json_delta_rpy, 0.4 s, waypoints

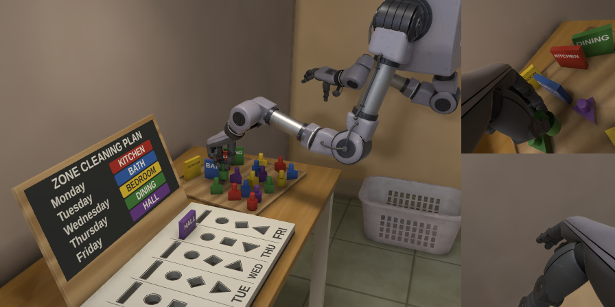R 482 -303 211, 52 -44 -74, 82 1 57, 96, tips 15 -12 123, 26 105 124, 5 106 125, -16 106 122, -40 102 103. L 518 305 91, 0 0 -100, -98 17 0, 8, tips 15 -33 124, 21 -56 126, 5 -56 125, -11 -40 61, -27 -37 56. Base. Camera -326 1542 745, 51 -77 -38, -83 -55 0

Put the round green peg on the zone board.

{"right": {"position": {"x": 0.0, "y": 0.5, "z": -0.1}}, "left": {"position": {"x": -43.7, "y": 68.6, "z": 45.5}, "rotation": {"roll": -0.2, "pitch": -0.5, "yaw": -8.6}, "grip": 0.00, "thumb": {"thumb_x": 3.0, "thumb_y": -21.1, "thumb_z": -7.5}, "index": {"index_x": -1.0, "index_y": 11.5, "index_z": -4.5}, "middle": {"middle_x": 0.0, "middle_y": 8.6, "middle_z": -4.6}, "ring": {"ring_x": 0.0, "ring_y": -0.5, "ring_z": -3.2}, "little": {"little_x": 0.0, "little_y": -1.0, "little_z": -3.3}}, "base": {"forward": 0.1, "left": 0.0, "turn_left": 0.0}}
